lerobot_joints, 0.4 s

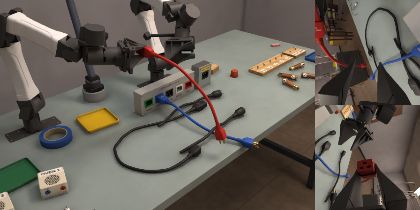R joints 33 -11 122 -10 53 87, 323 33 297, 34 93 -15, 10 12 99, 33. L joints 7 -29 127 33 57 60, 320 142 217, 56 -62 -55, -31 46 -83, 51. Camera 1220 -617 713, -68 54 -49, 63 78 -3
{"right_j1.pos": 32.9, "right_j2.pos": -10.8, "right_j3.pos": 121.6, "right_j4.pos": -10.3, "right_j5.pos": 53.4, "right_j6.pos": 86.7, "right_grip.pos": 44, "left_j1.pos": 6.8, "left_j2.pos": -28.7, "left_j3.pos": 126.5, "left_j4.pos": 33.4, "left_j5.pos": 56.6, "left_j6.pos": 60.0, "left_grip.pos": 68}

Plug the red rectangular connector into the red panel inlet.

{"right_j1.pos": 32.9, "right_j2.pos": -10.8, "right_j3.pos": 121.6, "right_j4.pos": -10.3, "right_j5.pos": 53.4, "right_j6.pos": 86.8, "right_grip.pos": 31, "left_j1.pos": 0.7, "left_j2.pos": -31.7, "left_j3.pos": 140.7, "left_j4.pos": -3.9, "left_j5.pos": 36.7, "left_j6.pos": 84.0, "left_grip.pos": 68}
